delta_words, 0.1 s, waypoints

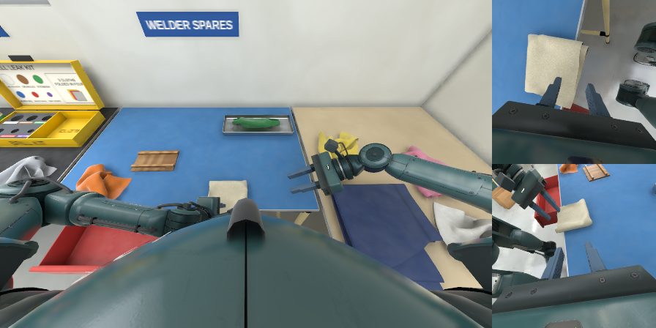R 144 426 265, -82 57 1, 1 -1 100, 41. L -77 504 194, 21 87 44, 0 45 -89, 47. Base. Head 0 52. Camera 1336, 0 78 62, 100 0 0

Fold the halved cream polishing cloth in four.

R right 1 L down 21 away 1 tipaway 4 B500500501
